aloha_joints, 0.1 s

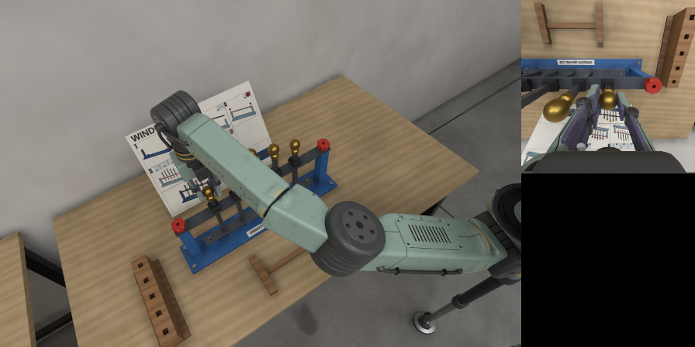R joints -52 112 88 54 73 104 16, 806 252 265, 0 0 -100, 34 94 0, 27. Torso joints 594. Base. Camera 398 462 874, 43 -42 -80, -78 -62 -9
[-0.911, 1.962, 1.542, 0.935, 1.269, 1.819, 0.279, 0.22, 0.594, 0.000, 0.000, 0.000]

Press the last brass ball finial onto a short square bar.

[-0.911, 1.960, 1.543, 0.936, 1.269, 1.818, 0.278, 0.34, 0.594, 0.000, 0.000, 0.000]
